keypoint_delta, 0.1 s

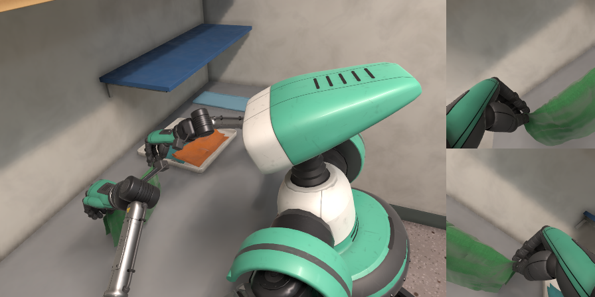R -241 568 776, -35 94 3, -88 -34 32, 0, tips 14 40 125, 21 52 126, 4 50 126, -12 48 122, -28 49 109. L -322 568 586, -28 93 24, 82 36 -44, 0, tips 15 -39 125, 23 -51 126, 4 -51 126, -13 -47 121, -28 -49 109. Base. Camera 760, -3 56 83, 100 5 0

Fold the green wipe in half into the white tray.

R500500500t502521492i499488495m501494497r500500500l500500500 Lt502478492i497512495m501506497r500499500l500500500 B500500500
